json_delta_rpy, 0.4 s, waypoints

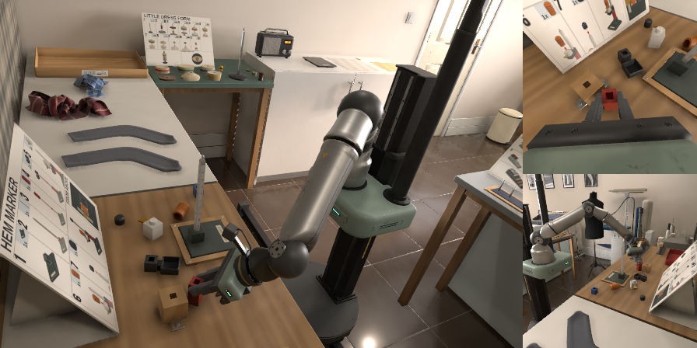R 654 294 854, 55 -50 -67, -67 -75 0, 25. Camera 860 795 1471, -45 -73 -51, -89 44 16

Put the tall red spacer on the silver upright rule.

{"arm": {"position": {"x": -3.1, "y": -10.4, "z": 34.5}, "rotation": {"roll": 0.0, "pitch": 0.0, "yaw": 2.6}, "grip": 0.00}}
